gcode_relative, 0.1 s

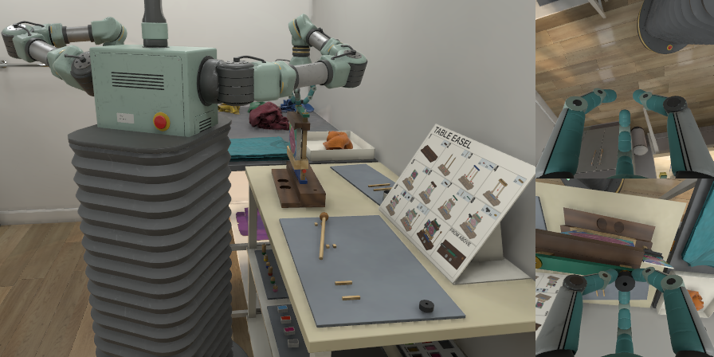R 504 -258 303, 0 0 -100, 100 8 0, 24, tips 0 -20 146, 18 10 146, -17 9 146. L 318 350 281, 0 0 -100, -71 -71 0, 29, tips 0 22 147, 19 -11 147, -20 -11 147. Base. Camera -1034 -664 571, 89 30 -33, 32 -95 2

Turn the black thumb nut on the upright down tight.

T1 G91 G1 X0.0 Y0.0 Z0.0 A0.0 B0.0 C0.0 S22.0
T1 M100 (thumb) 0.0 -6.5 2.9
T1 M100 (index) 9.2 5.0 4.1
T1 M100 (middle) -7.3 5.0 3.3
T2 G91 G1 X0.0 Y0.0 Z0.0 A0.0 B0.0 C0.0 S29.0
